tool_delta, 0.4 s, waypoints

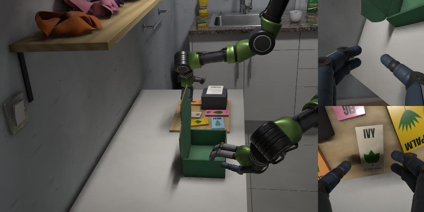R 86 738 1694, 0 100 0, -30 1 -95, 66, tips 0 -42 146, 12 41 147, -12 41 147. L 134 621 985, -64 39 66, 59 80 11, 31, tips 0 25 145, 12 -24 147, -12 -24 147. Base. Camera 822, -3 40 91, 100 8 0

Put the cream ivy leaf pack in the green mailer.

R500500547500500500499t500500499i500501500m500501500 L500500500500500500501t500500500i500500500m500500500
